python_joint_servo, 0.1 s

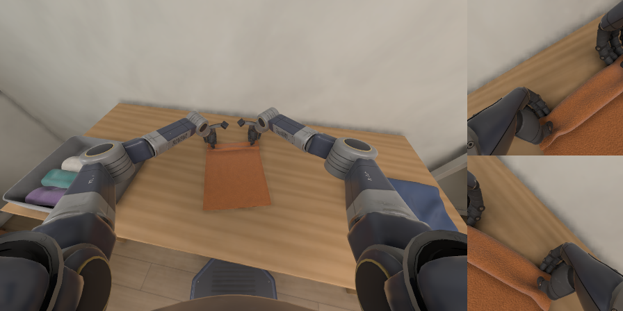R joints 15 72 -90 43 67 -49 31, 679 -95 819, -14 7 -99, 99 10 -14, 15, tips 16 34 123, 21 62 124, 4 65 124, -13 62 122, -28 65 109. L joints 19 71 -90 52 60 -52 42, 658 104 818, -14 -9 -99, -99 2 14, 15, tips 15 -34 123, 20 -63 124, 4 -65 124, -13 -63 122, -27 -65 110. Torso joints 571. Base. Head 0 52. Camera 108 0 1425, 62 0 -79, 0 -100 0
right.servo_j([0.255, 1.262, -1.566, 0.757, 1.170, -0.860, 0.544])
right.gripper.move(0.015)
right.move_thumb(0.016, 0.034, 0.123)
right.move_index(0.021, 0.062, 0.124)
right.move_middle(0.004, 0.065, 0.124)
right.move_ring(-0.013, 0.062, 0.122)
right.move_little(-0.028, 0.065, 0.109)
left.servo_j([0.337, 1.241, -1.577, 0.913, 1.045, -0.910, 0.737])
left.gripper.move(0.015)
left.move_thumb(0.015, -0.034, 0.123)
left.move_index(0.020, -0.063, 0.124)
left.move_middle(0.004, -0.065, 0.124)
left.move_ring(-0.013, -0.063, 0.122)
left.move_little(-0.027, -0.065, 0.110)
torso.move(0.571)
base.move(0.000, 0.000, 0.000)
head.move(-0.002, 0.902)

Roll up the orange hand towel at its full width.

right.servo_j([0.245, 1.262, -1.558, 0.739, 1.188, -0.874, 0.525])
right.gripper.move(0.000)
right.move_thumb(0.017, 0.045, 0.120)
right.move_index(0.020, 0.058, 0.123)
right.move_middle(0.004, 0.062, 0.123)
right.move_little(-0.028, 0.064, 0.109)
left.servo_j([0.328, 1.243, -1.573, 0.897, 1.064, -0.925, 0.708])
left.gripper.move(0.000)
left.move_thumb(0.017, -0.046, 0.119)
left.move_index(0.020, -0.059, 0.123)
left.move_middle(0.004, -0.062, 0.123)
left.move_ring(-0.013, -0.061, 0.122)
left.move_little(-0.027, -0.065, 0.109)
head.move(0.000, 0.902)
